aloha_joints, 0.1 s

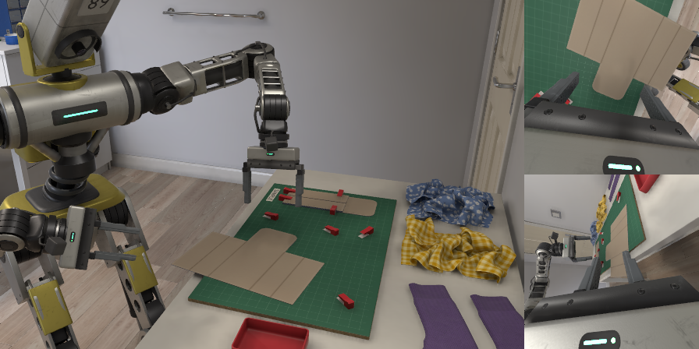R joints -4 29 -17 137 -116 53 31, 350 -34 133, 41 86 -29, 34 -44 -83, 39. L joints -30 100 24 124 -84 63 -22, 373 311 123, 20 -20 -96, -86 -51 -7, 110. Torso joints 328. Base. Camera 1141 -407 638, -69 61 -39, 67 75 0
[-0.526, 1.752, 0.411, 2.165, -1.473, 1.094, -0.383, 1.00, -0.065, 0.511, -0.296, 2.383, -2.032, 0.931, 0.540, 0.35, 0.328, 0.000, 0.000, 0.000]

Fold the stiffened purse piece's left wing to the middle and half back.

[-0.633, 1.884, 0.415, 2.138, -1.457, 1.023, -0.390, 1.00, -0.060, 0.541, -0.368, 2.383, -2.079, 0.874, 0.663, 0.25, 0.328, 0.000, 0.000, 0.000]
